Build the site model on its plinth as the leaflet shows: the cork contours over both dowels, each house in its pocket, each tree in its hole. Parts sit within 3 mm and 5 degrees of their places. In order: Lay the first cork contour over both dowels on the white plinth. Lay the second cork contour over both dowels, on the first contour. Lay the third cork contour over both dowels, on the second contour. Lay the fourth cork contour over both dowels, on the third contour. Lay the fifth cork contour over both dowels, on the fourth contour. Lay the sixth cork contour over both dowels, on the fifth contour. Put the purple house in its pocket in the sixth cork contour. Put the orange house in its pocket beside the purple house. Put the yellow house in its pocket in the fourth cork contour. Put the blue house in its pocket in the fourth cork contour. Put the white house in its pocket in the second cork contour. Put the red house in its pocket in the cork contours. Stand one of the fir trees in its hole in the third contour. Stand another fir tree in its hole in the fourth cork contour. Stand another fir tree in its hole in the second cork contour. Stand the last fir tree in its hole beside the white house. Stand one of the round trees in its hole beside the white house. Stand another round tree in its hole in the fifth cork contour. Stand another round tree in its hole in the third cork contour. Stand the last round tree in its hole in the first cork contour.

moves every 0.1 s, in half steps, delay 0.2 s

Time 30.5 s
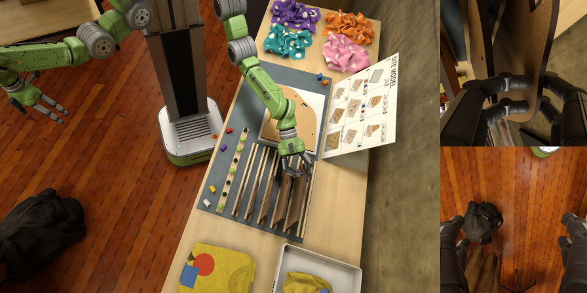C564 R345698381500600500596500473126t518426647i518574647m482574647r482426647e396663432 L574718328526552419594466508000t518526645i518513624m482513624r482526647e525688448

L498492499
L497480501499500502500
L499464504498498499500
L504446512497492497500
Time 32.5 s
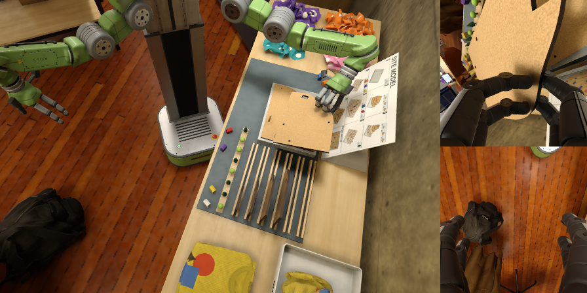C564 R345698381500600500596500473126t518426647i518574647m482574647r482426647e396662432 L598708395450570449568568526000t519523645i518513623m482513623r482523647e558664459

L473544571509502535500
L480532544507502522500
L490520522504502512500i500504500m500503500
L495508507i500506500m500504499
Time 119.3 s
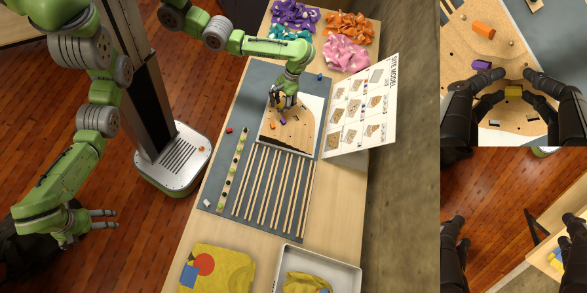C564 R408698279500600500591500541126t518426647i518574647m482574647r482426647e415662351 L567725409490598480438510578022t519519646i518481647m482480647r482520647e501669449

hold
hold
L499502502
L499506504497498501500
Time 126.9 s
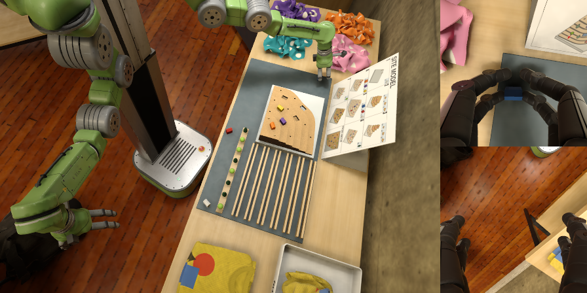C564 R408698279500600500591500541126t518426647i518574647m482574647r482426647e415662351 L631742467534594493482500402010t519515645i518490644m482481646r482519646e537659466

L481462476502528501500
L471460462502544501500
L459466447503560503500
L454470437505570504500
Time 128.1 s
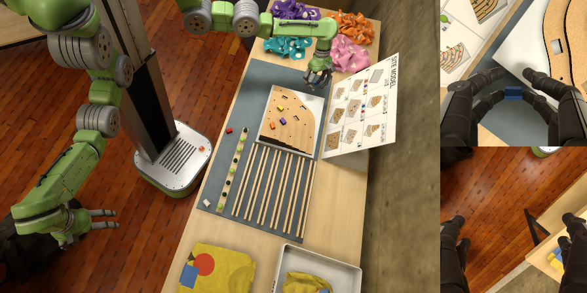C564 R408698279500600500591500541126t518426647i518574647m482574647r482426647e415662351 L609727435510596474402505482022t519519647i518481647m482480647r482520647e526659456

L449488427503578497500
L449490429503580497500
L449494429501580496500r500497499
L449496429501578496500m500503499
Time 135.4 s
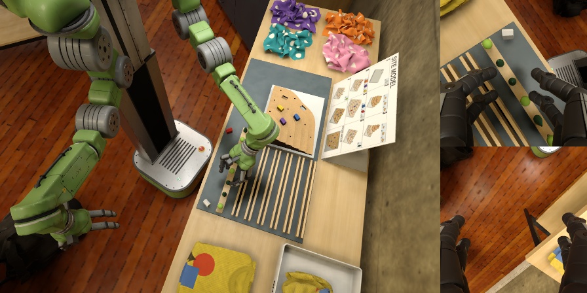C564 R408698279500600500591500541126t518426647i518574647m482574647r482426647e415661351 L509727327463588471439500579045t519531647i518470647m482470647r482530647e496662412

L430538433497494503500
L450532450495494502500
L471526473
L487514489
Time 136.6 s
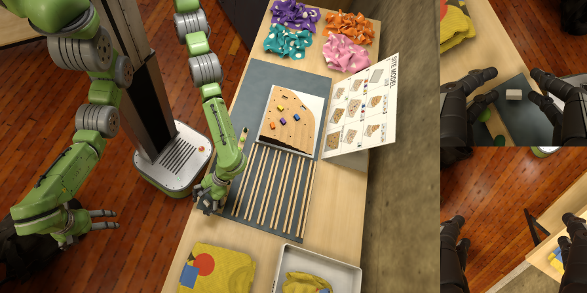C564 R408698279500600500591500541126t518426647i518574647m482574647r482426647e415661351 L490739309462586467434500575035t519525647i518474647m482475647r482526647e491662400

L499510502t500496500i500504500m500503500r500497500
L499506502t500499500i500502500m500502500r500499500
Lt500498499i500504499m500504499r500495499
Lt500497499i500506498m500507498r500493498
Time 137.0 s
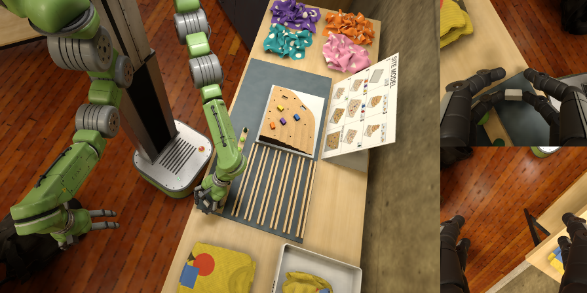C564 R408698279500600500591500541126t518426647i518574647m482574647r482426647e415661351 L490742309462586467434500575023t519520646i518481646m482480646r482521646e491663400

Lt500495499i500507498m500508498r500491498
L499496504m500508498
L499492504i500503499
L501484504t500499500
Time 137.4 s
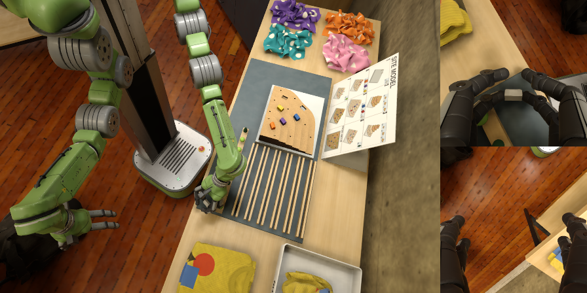C564 R408698279500600500591500541126t518426647i518574647m482574647r482426647e415661351 L490742309463586466434500575013t519516645i518488644m482481646r482519646e491663400

L505474510
L510462520500498500500t500504502i500492503m500500501r500500501
L524454540501498498500t500504502
L542452561501496498500m500500501
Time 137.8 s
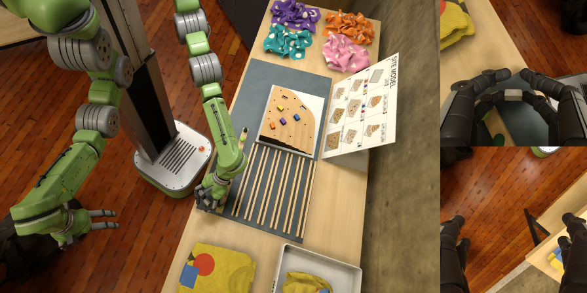C564 R408698279500600500591500541126t518426647i518574647m482574647r482426647e415661351 L491737310463586466433500575013t519516645i518488644m482481646r482520646e491663403

L557450584501496496500
L565452597501494496500
L572454604501494496500m500502500
L574460604503494497500r500498500
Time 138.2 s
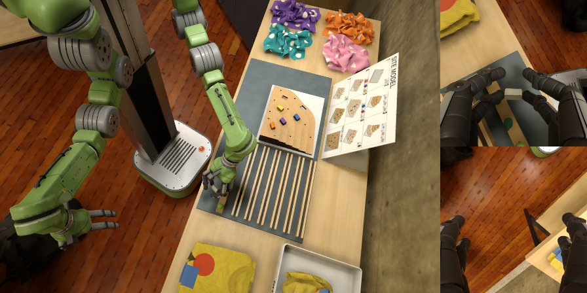C564 R408698279500600500591500541126t518426647i518574647m482574647r482426647e415661351 L502727325466587465431502572022t519519647i518481646m482480647r482520647e491664417

L575464607503494497500
L575470607504494495500
L574474609504494495500m500502499
L576476609503494497500
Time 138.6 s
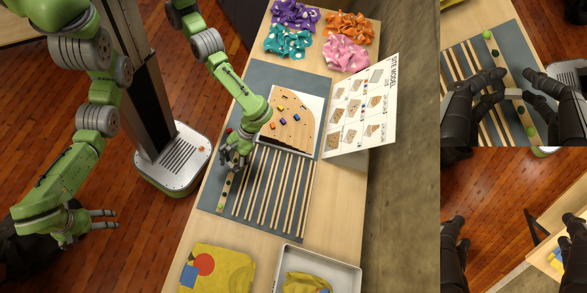C564 R408698279500600500591500541126t518426647i518574647m482574647r482426647e415661351 L517719346471589464427504569022t519519647i518481646m482480647r482520647e491663432

L575478611501494496500m500503499r500497499
L577480612502494494500
L577480612504494495500
L578478610504494495500
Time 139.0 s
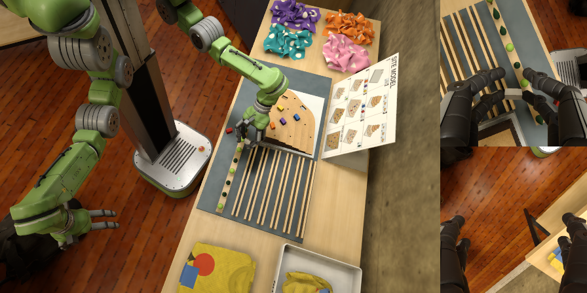C564 R408698279500600500591500541126t518426647i518574647m482574647r482426647e415661351 L533715368475590463424506565022t519519647i518481646m482480647r482520647e491661443

L576480609504494495500m500503499
L576486609503494497500
L576500609503494497500r500497499
L575516607504494495500
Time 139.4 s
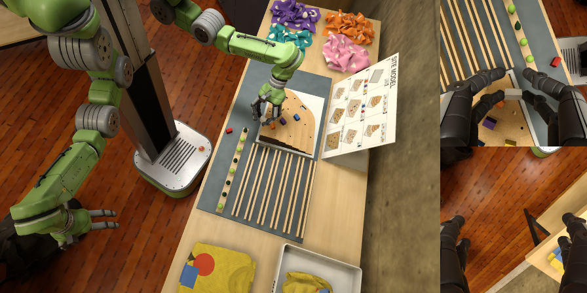C564 R408698279500600500591500541126t518426647i518574647m482574647r482426647e415661351 L549711390480591464422507562022t519519647i518481646m482480647r482520647e494660449

L574532604502494494500
L570546603502494494500
L567554598504494495500
L562554590504494495500
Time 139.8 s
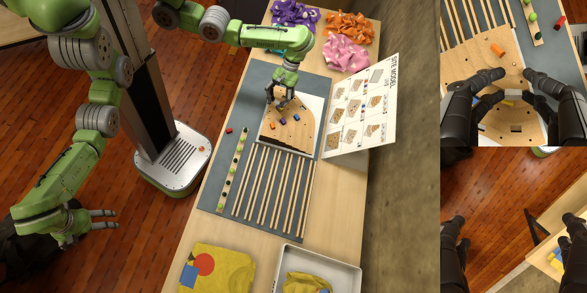C564 R408698279500600500591500541126t518426647i518574647m482574647r482426647e415661351 L564716411484592464419509559022t519519647i518481646m482480647r482520647e500662453

L549550572
L535544552501496496500
L519530530m500504498r500496498
L506518513
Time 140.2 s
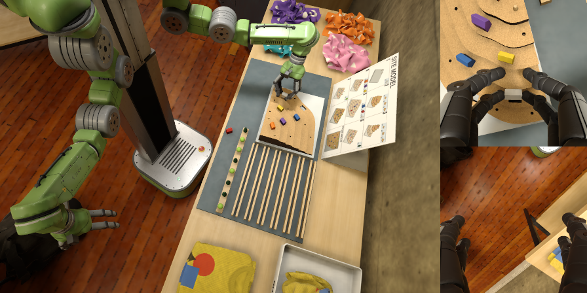C564 R408698279500600500591500541126t518426647i518574647m482574647r482426647e415661351 L575727426486592464418509556022t519519647i518481646m482480647r482520647e507666457

hold
hold
L499500502m500504499
hold
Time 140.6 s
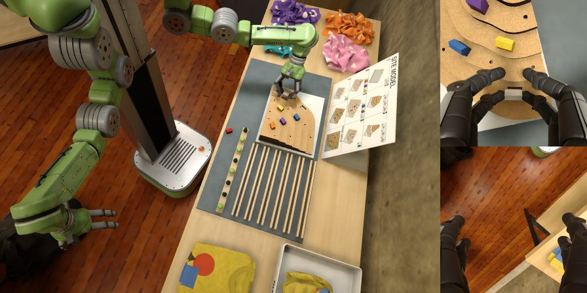C564 R408698279500600500591500541126t518426647i518574647m482574647r482426647e415661351 L576729427487593465417510556022t519519647i518481646m482481646r482519646e507667457

Lr500496499
hold
Lm500504500r500496500
L499502502499500502500
L499506502499500504500
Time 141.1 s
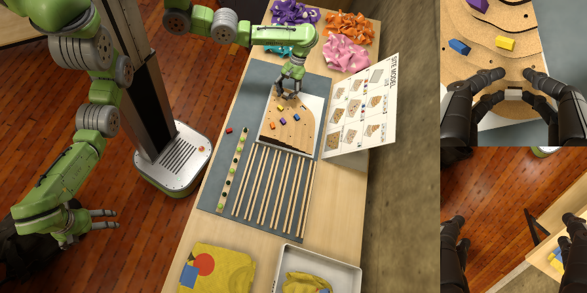C564 R408698279500600500591500541126t518426647i518574647m482574647r482426647e415661351 L576729428488593465417510556022t519519647i518481646m482480646r482519646e507667457

L499508502
L499506502
L496502501
L493500502
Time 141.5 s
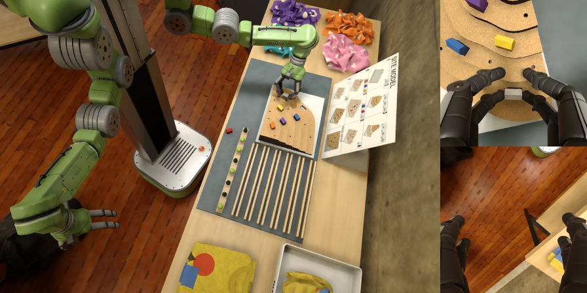C564 R408698279500600500591500541126t518426647i518574647m482574647r482426647e415661351 L576731428486592464417509556022t519519647i518481646m482481647r482519647e508667457

L491500501r500496498
L494500500m500504498
L497502501496500505500
L503504503493500513500m500505498
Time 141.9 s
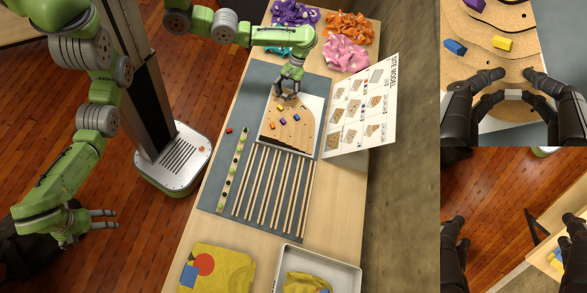C564 R408698279500600500591500541126t518426647i518574647m482574647r482426647e415661351 L575731427486592464417509556022t519519647i518481646m482480647r482519647e507667457

L507506505492500516500
L507504505493500514500
L507504505493500513500
L504502506494498511500r500496499
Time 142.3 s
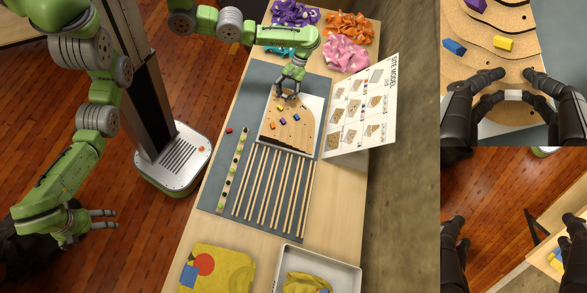C564 R408698279500600500591500541126t518426647i518574647m482574647r482426647e415661351 L576732428477589460417504555022t519519647i518481646m482481646r482519646e514665458

L502500505497498509500
L501500503498500506500m500505499
Le508504501
hold
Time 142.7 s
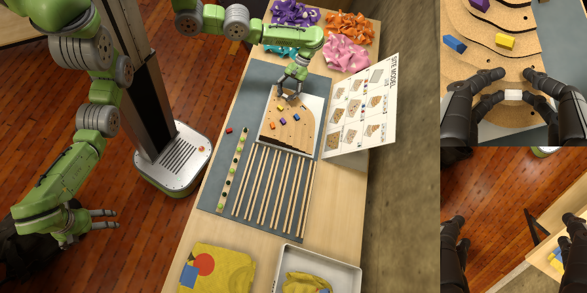C564 R408698279500600500591500541126t518426647i518574647m482574647r482426647e415661351 L577732428472586457416500555022t519519647i518481646m482481646r482520646e519663458

hold
Lr500495499
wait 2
Lt500506500i500494500m500498499r500502499
Lt500511500i500488500m500491499r500509499
Lm500489499r500510499
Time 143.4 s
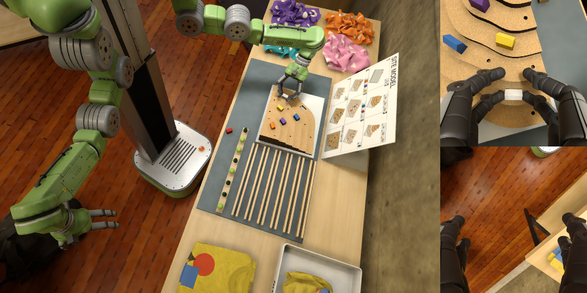C564 R408698279500600500591500541126t518426647i518574647m482574647r482426647e415662351 L577732428472586458416499555023t519519647i518481646m482481647r482520647e519664458

Lm500491500r500509500
Lm500495501r500505501
Lr500502501
L499496502
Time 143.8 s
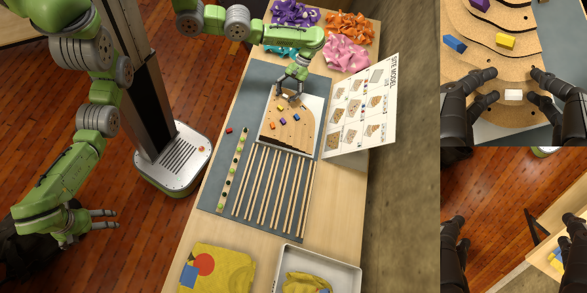C564 R408698279500600500591500541126t518426647i518574647m482574647r482426647e415662351 L577732428472586458416499555044t519530647i518470646m482471646r482529646e519664458

L499488502
L496478499500504500500
L487468495500510500500
L472462488503524497500
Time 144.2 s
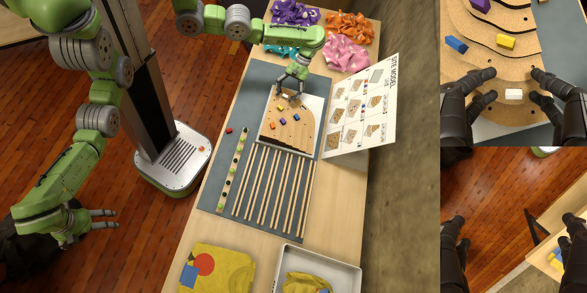C564 R408698279500600500591500541126t518426647i518574647m482574647r482426647e415662351 L577730428471586458417500556045t519530647i518469646m482469647r482531647e519663458

L457460477504542495500
L440466466505560491500
L425476459508572490500
L417490454508580490500
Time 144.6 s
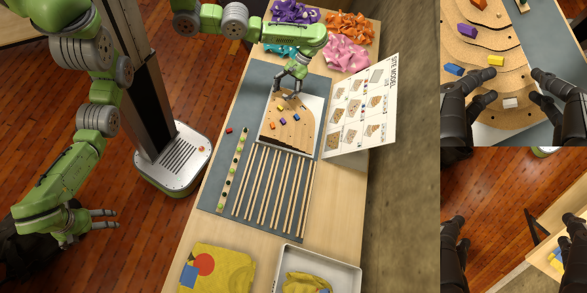C564 R408698279500600500591500541126t518426647i518574647m482574647r482426647e415662351 L569723424465588469435501576045t519530647i518469646m482469647r482531647e515659454

L415502453506584489500
L414514455502584488500
L414520455500582487500
L414522455500582487500
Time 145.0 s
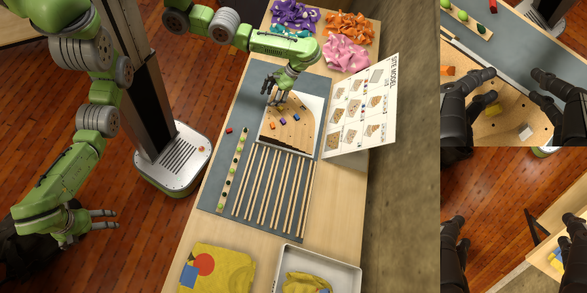C564 R408698279500600500591500541126t518426647i518574647m482574647r482426647e415662351 L552723415463593495487501599045t519530647i518469646m482469647r482531647e504661448

L413524457498582489500
L413526457495582490500
L413528457493580491500
L417528460491580490500
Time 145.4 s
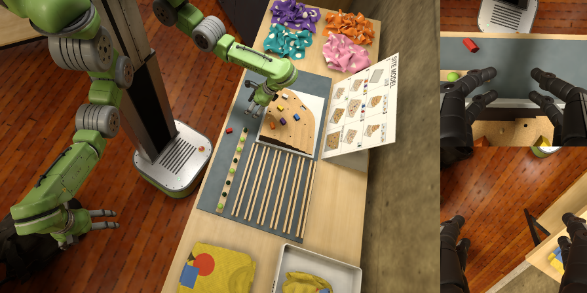C564 R408698279500600500591500541126t518426647i518574647m482574647r482426647e415662351 L534728406474596513545500589045t519530647i518469646m482469647r482531647e490668446

L418532463490578492500
L429532467489568494500
L445532474491552497500
L464526483494534498500
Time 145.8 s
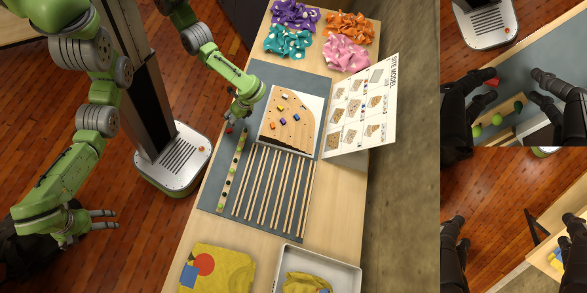C564 R408698279500600500591500541126t518426647i518574647m482574647r482426647e415662351 L518734398489598517585500553045t519530647i518469646m482469647r482531647e480676450

L481520493496518499500
L494510500
hold
L499500502
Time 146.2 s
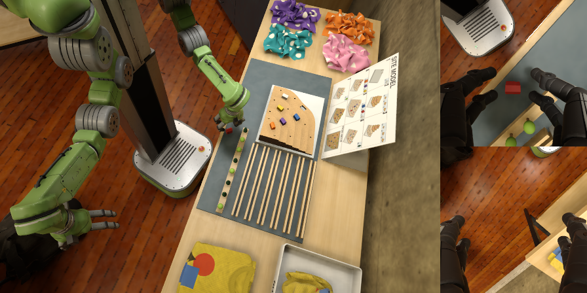C564 R408698279500600500591500541126t518426647i518574647m482574647r482426647e415662351 L513739395494599516593500538045t519530647i518469646m482469647r482531647e477679451

hold
L499500502500500500500
L499504502t500494500i500505500m500506500r500494500
L500512500500498500500t500489500i500511500m500511500r500489500
L500518500t500498499i500504499m500504499r500496499
L499520502t500494499i500510498m500509498r500491498
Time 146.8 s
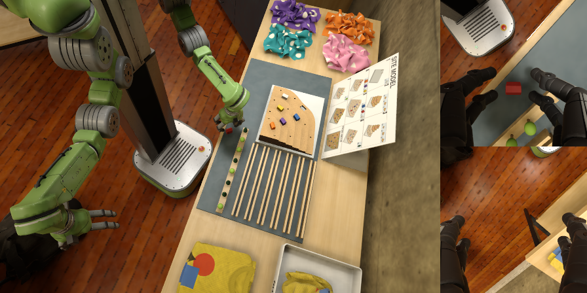C564 R408698279500600500591500541126t518426647i518574647m482574647r482426647e415662351 L513740395493598516593500538039t519527647i518471646m482472647r482528647e478680451

L499516502t500497500i500503500m500504500r500496500
L499510502i500503501
Lt500501500i500500501m500500501r500500501
Lt500498499i500505498m500505498r500495498
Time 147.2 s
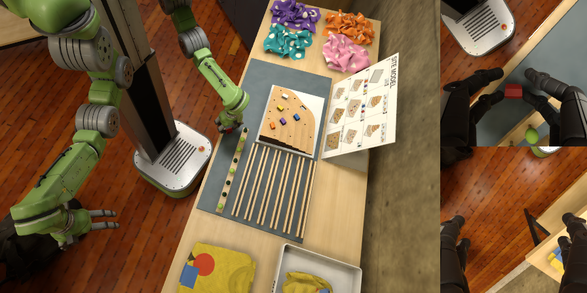C564 R408698279500600500591500541126t518426647i518574647m482574647r482426647e415662351 L513744395493598516592500539024t519520646i518480646m482480646r482520646e478681451

Lt500496498i500508497m500508497r500492497
Lt500494498i500509497m500510497r500490497
L499496502
L499492502i500503500
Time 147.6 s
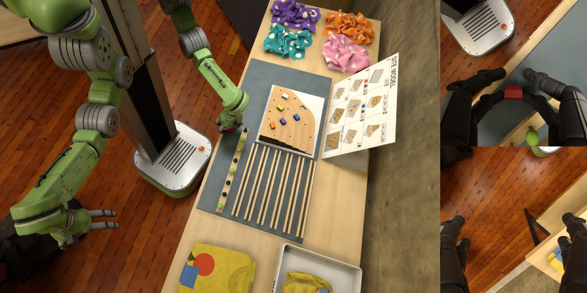C564 R408698279500600500591500541126t518426647i518574647m482574647r482426647e415662351 L513744395493598516592500539016t519517645i518485644m482481646r482519646e478681451

L502480505500498500500t500499500
L508466507500494500500t500505503i500492504m500500501r500500501
L524452511497484501500i500492503e508488496
L544438513496472501500t500504502r500500501e515482493
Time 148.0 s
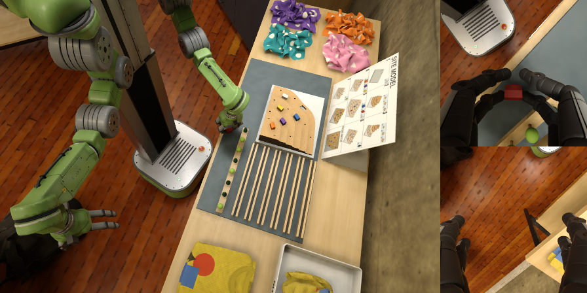C564 R408698279500600500591500541126t518426647i518574647m482574647r482426647e415662351 L514741395493598516592500539010t519514644i518489644m482481646r482519646e478680451

L567430519496458499500r500499500
L586428526496446499500
L599438531494436500500
L608448532494432498500r500498499
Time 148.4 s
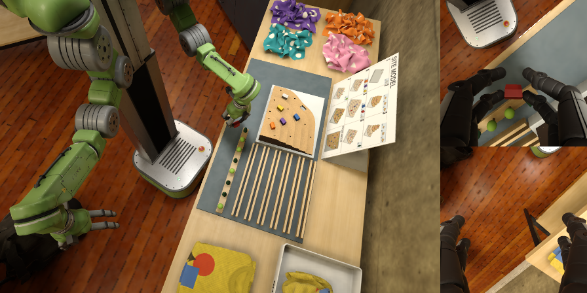C564 R408698279500600500591500541126t518426647i518574647m482574647r482426647e415662351 L524728397490599511580501560022t519519647i518481647m482480647r482520647e482674449

L613464534495428496500
L619478536496424494500m500502499
L619488536494422494500
L619492536494422492500r500498499
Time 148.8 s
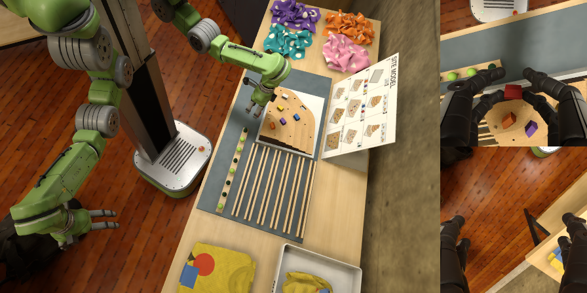C564 R408698279500600500591500541126t518426647i518574647m482574647r482426647e415661351 L547719403488599501542504591022t519519647i518481647m482480647r482520647e494668446

L617502535496422492500m500502499
L616516532497424490500
L608534530497430490500m500503500
L599550526500436489500
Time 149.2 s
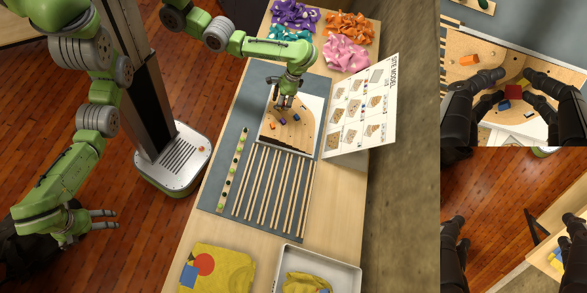C564 R408698279500600500591500541126t518426647i518574647m482574647r482426647e415661351 L572718410493599492487507599022t519519647i518481647m482480647r482520646e508666446

L581556522501446492500r500497500
L560554515501458492500m500503499
Re500498500 L537542509500474494500e520518498
L516526503r500497499
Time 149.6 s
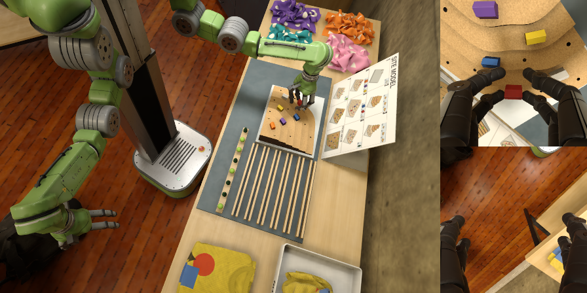C564 R408698279500600500591500541126t518426647i518574647m482574647r482426647e415661351 L591728415501600491447508585022t519519647i518481647m482480647r482520647e518667445

L502512501
L497504501499500497500
Lr500497499
hold
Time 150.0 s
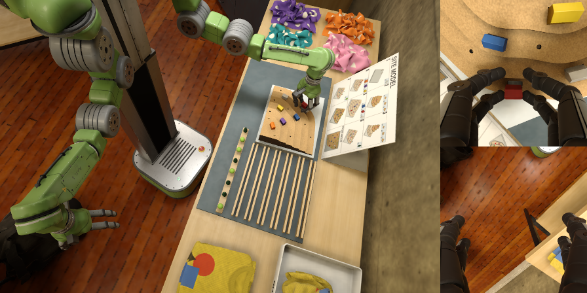C564 R408698279500600500591500541126t518426647i518574647m482574647r482426647e415661351 L595733415504600491441509580022t519519647i518481647m482480647r482520647e519669445

L500500500
Lr500496499
hold
L501502503497500503500
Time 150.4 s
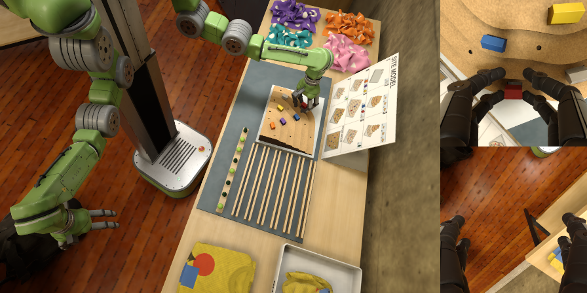C564 R408698279500600500591500541126t518426647i518574647m482574647r482426647e415661351 L595733415504599491441510580022t519519647i518481647m482480647r482520647e519669445

L501504503
L501506503m500504498
L497504503
L493502502
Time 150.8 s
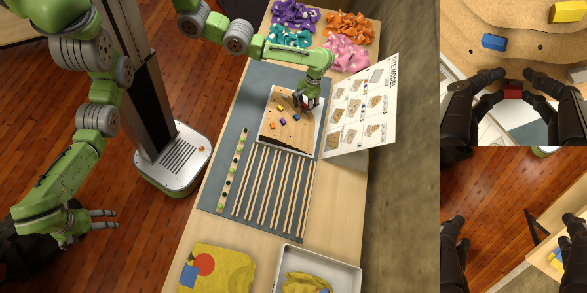C564 R408698279500600500591500541126t518426647i518574647m482574647r482426647e415661351 L595734415503599489441510580022t519519647i518481647m482480647r482519647e520669445

L491500501
L491500501
L495500502499500504500m500504499r500496498
L501502503498500512500
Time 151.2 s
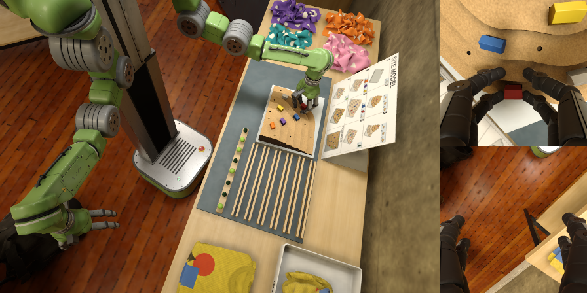C564 R408698279500600500591500541126t518426647i518574647m482574647r482426647e415661351 L594735415503599489441510580022t519519647i518481647m482481646r482519647e519669446

L506502502498500516500
L508504503498498516500
L506504502497498514500r500496499
L505502504497500514500
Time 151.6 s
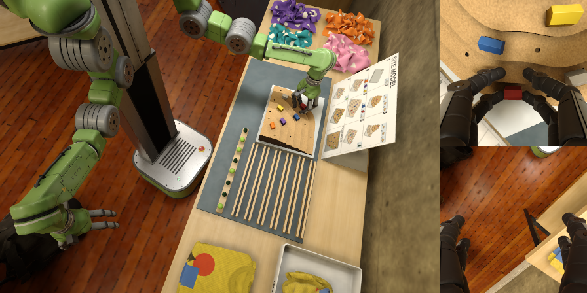C564 R408698279500600500591500541126t518426647i518574647m482574647r482426647e415661351 L594735415494599488440506580022t519519647i518481647m482480646r482519646e525665445

L503500503498500512500m500504500
L503498503499500508500
hold
L499500502m500505499r500496500
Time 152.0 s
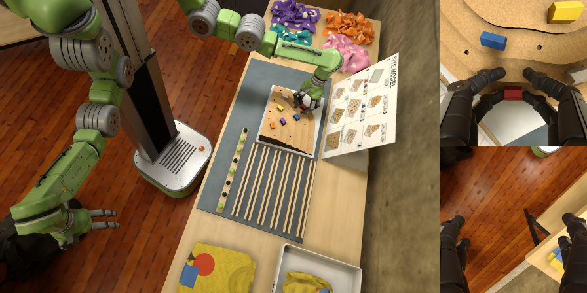C564 R408698279500600500591500541126t518426647i518574647m482574647r482426647e415661351 L595736416485598487439501579022t519519647i518481647m482480647r482519646e532661444

hold
hold
Lt500502500i500497500m500502499r500498499
Lt500507500i500492500m500496499r500504499
